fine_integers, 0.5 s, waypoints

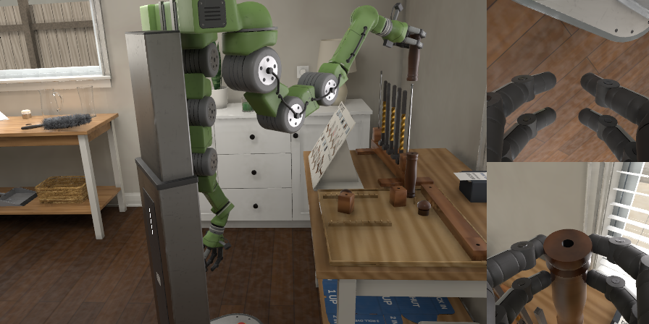R 806 -17 1296, 94 5 -33, 5 -100 0, 29, tips 19 -22 145, 18 23 146, -18 24 146, -18 -23 146. L 75 288 459, -36 -2 -93, -88 -33 34, 20, tips 18 18 146, 18 -18 146, -18 -18 146, -18 18 146. Base. Camera -398 -1186 1402, 39 87 -31, 90 -42 -5
80593,-1693,129579,-25422,-729,-17945,2881,1893,-2211,14546,1842,2270,14554,-1842,2358,14553,-1842,-2339,14575,7518,28801,45858,23553,-16684,-4184,2038,1843,1824,14634,1842,-1814,14637,-1842,-1842,14648,-1842,1836,14648,0,0,0

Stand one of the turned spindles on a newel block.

80385,-1754,128503,-25305,-677,-18034,1384,1871,386,13353,1842,-1433,12657,-1842,-1343,12755,-1842,1457,12673,7519,28786,45874,23563,-16688,-4181,2037,1843,1837,14637,1842,-1841,14645,-1842,-1868,14656,-1842,1863,14657,7,7,0
